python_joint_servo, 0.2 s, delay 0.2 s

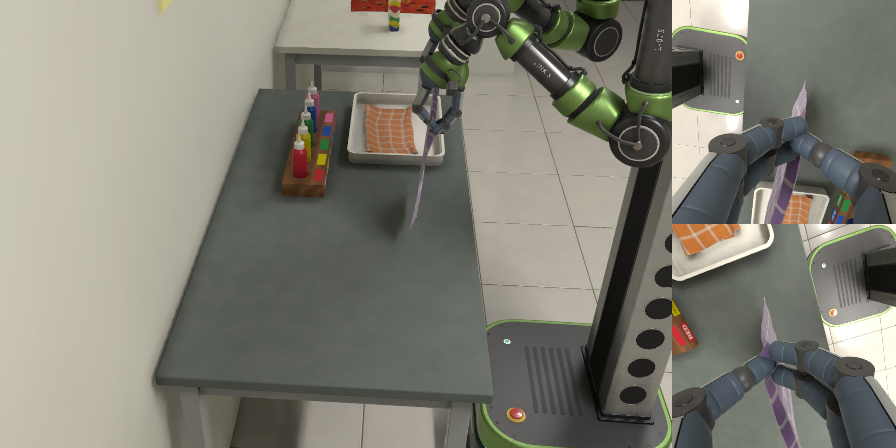R joints -31 -10 135 -26 -93 -146, 387 -92 301, 0 0 -100, -98 21 0, 0, tips 0 -16 142, 12 -3 140, -12 -4 144. L joints -21 -11 136 -15 -88 -160, 403 131 301, 0 0 -100, 100 7 0, 0, tips 0 13 141, 12 9 142, -12 5 144. Torso joints 752. Base. Camera 482 1519 1022, 7 -82 -57, -100 -9 0
right.servo_j([-0.543, -0.168, 2.353, -0.456, -1.626, -2.543])
right.gripper.move(0.000)
right.move_thumb(0.000, -0.016, 0.142)
right.move_index(0.012, -0.003, 0.140)
right.move_middle(-0.012, -0.004, 0.144)
left.servo_j([-0.359, -0.187, 2.371, -0.270, -1.537, -2.795])
left.gripper.move(0.000)
left.move_thumb(0.000, 0.013, 0.141)
left.move_index(0.012, 0.009, 0.142)
left.move_middle(-0.012, 0.005, 0.144)
torso.move(0.752)
base.move(0.000, 0.000, 0.000)

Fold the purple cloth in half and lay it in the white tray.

right.servo_j([-0.543, -0.167, 2.352, -0.456, -1.628, -2.544])
right.move_thumb(0.000, 0.002, 0.134)
right.move_index(0.012, -0.008, 0.138)
right.move_middle(-0.012, -0.018, 0.135)
left.servo_j([-0.359, -0.185, 2.368, -0.270, -1.537, -2.795])
left.move_thumb(0.000, -0.002, 0.134)
left.move_index(0.012, 0.019, 0.136)
left.move_middle(-0.012, 0.019, 0.136)
